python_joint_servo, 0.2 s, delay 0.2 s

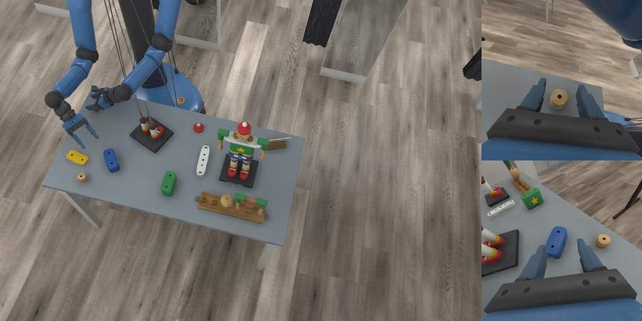R joints 27 13 95 46 -76 124, 622 -315 127, 71 43 -56, 51 -86 0, 59. L joints -44 25 67 54 -75 103, 368 -301 68, -34 -76 -56, -91 41 0, 59. Torso joints 593. Base. Camera 1575 38 1637, -42 16 -89, 26 97 5
right.servo_j([0.470, 0.224, 1.656, 0.810, -1.321, 2.159])
right.gripper.move(0.059)
left.servo_j([-0.764, 0.430, 1.165, 0.941, -1.303, 1.793])
left.gripper.move(0.059)
torso.move(0.593)
base.move(0.000, 0.000, 0.000)

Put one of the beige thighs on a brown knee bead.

left.servo_j([-0.763, 0.439, 1.063, 0.962, -1.245, 1.706])
